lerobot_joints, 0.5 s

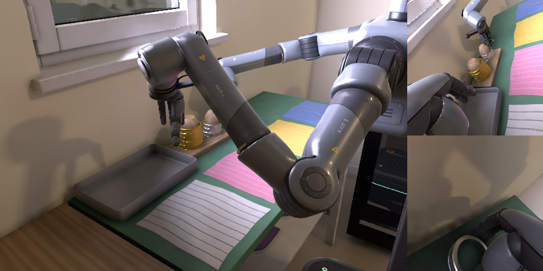R joints 68 36 -72 66 -137 94 -63, 641 -164 800, 6 -1 -100, 33 -94 3, 88, tips 17 -6 123, 28 99 125, 6 99 125, -13 40 67. L joints 1 56 29 120 92 -98 -30, 448 392 1005, 0 -1 -100, -60 80 -1, 96, tips 17 13 122, 29 -106 123, 6 -107 125, -18 -107 121. Torso joints 611. Base. Camera -34 967 1344, 52 -74 -43, -83 -56 -3
{"right_j1.pos": 68.1, "right_j2.pos": 35.5, "right_j3.pos": -71.5, "right_j4.pos": 66.4, "right_j5.pos": -136.9, "right_j6.pos": 94.2, "right_j7.pos": -62.9, "right_grip.pos": 92, "right_thumb_x.pos": 16.6, "right_thumb_y.pos": -5.7, "right_thumb_z.pos": 123.4, "right_index_x.pos": 28.4, "right_index_y.pos": 98.9, "right_index_z.pos": 124.6, "right_middle_x.pos": 5.6, "right_middle_y.pos": 99.0, "right_middle_z.pos": 124.8, "right_ring_x.pos": -13.1, "right_ring_y.pos": 40.0, "right_ring_z.pos": 66.7, "left_j1.pos": 1.3, "left_j2.pos": 56.4, "left_j3.pos": 28.9, "left_j4.pos": 119.5, "left_j5.pos": 92.1, "left_j6.pos": -98.4, "left_j7.pos": -29.6, "left_grip.pos": 100, "left_thumb_x.pos": 17.0, "left_thumb_y.pos": 12.7, "left_thumb_z.pos": 122.0, "left_index_x.pos": 29.1, "left_index_y.pos": -106.0, "left_index_z.pos": 123.5, "left_middle_x.pos": 5.6, "left_middle_y.pos": -106.9, "left_middle_z.pos": 124.6, "left_ring_x.pos": -18.0, "left_ring_y.pos": -107.0, "left_ring_z.pos": 121.0, "t1.pos": 611.0, "forward.pos": 0.0, "left.pos": 0.0, "turn_left.pos": 0.0}

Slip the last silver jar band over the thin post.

{"right_j1.pos": 68.1, "right_j2.pos": 35.5, "right_j3.pos": -71.6, "right_j4.pos": 66.3, "right_j5.pos": -136.9, "right_j6.pos": 94.0, "right_j7.pos": -62.9, "right_grip.pos": 66, "right_thumb_x.pos": 16.7, "right_thumb_y.pos": 7.6, "right_thumb_z.pos": 123.5, "right_index_x.pos": 27.2, "right_index_y.pos": 85.4, "right_index_z.pos": 124.7, "right_middle_x.pos": 5.6, "right_middle_y.pos": 86.0, "right_middle_z.pos": 124.8, "right_ring_x.pos": -13.1, "right_ring_y.pos": 40.0, "right_ring_z.pos": 66.8, "left_j1.pos": 1.3, "left_j2.pos": 56.4, "left_j3.pos": 28.9, "left_j4.pos": 119.5, "left_j5.pos": 92.1, "left_j6.pos": -98.5, "left_j7.pos": -29.6, "left_grip.pos": 100, "left_thumb_x.pos": 17.0, "left_thumb_y.pos": 12.7, "left_thumb_z.pos": 122.0, "left_index_x.pos": 29.1, "left_index_y.pos": -106.0, "left_index_z.pos": 123.5, "left_middle_x.pos": 5.6, "left_middle_y.pos": -106.9, "left_middle_z.pos": 124.6, "left_ring_x.pos": -18.0, "left_ring_y.pos": -107.0, "left_ring_z.pos": 121.0, "t1.pos": 611.0, "forward.pos": 0.0, "left.pos": 0.0, "turn_left.pos": 0.0}
